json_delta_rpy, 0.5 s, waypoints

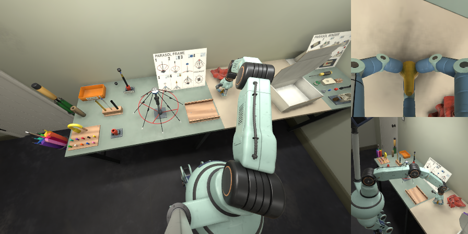R 577 -287 11, -1 0 -100, 98 -20 -1, 22, tips 0 -19 132, 16 9 132, -16 9 132. Base. Camera 35 198 774, 45 -8 -89, -18 -98 0

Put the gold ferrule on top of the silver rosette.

{"arm": {"position": {"x": 24.0, "y": 51.3, "z": 105.3}, "rotation": {"roll": -3.7, "pitch": -5.0, "yaw": 19.1}, "grip": 0.05, "thumb": {"thumb_x": 0.0, "thumb_y": 5.0, "thumb_z": -2.5}, "index": {"index_x": -7.3, "index_y": -4.3, "index_z": -4.5}, "middle": {"middle_x": 7.7, "middle_y": -3.4, "middle_z": -4.3}}, "base": {"forward": -0.4, "left": -0.7, "turn_left": 0.0}}
